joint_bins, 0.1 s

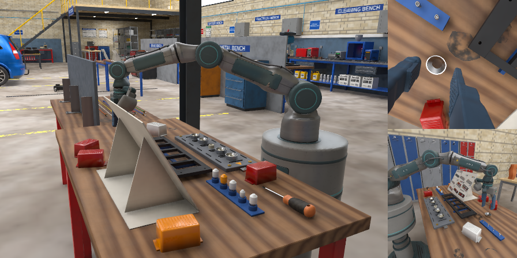R joints 37 61 45 0 74 -48, 628 -450 943, -1 0 -100, -19 98 0, 52. Torso joints 173. Base. Camera 1073 883 1301, -50 -83 -25, -86 51 1

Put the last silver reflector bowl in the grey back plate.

128 132 124 128 128 128 146 128 128 128 128
